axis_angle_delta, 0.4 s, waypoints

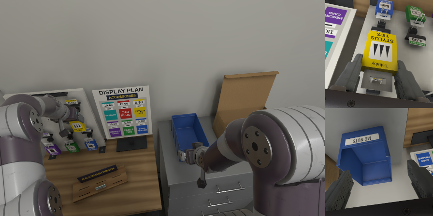R 370 -188 1049, 61 0 -80, 0 100 0, 94. L 609 333 1073, 49 0 -87, 0 100 0, 55. Base. Camera 24 -11 1648, 73 -10 -68, -14 -99 0

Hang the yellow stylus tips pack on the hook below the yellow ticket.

right position: 0.0 0.0 0.0
left position: 2.5 0.0 -0.4; rotation: 0.99 -0.10 0.06 0.4; gripper: 5.2
base: 0.0 0.0 0.0
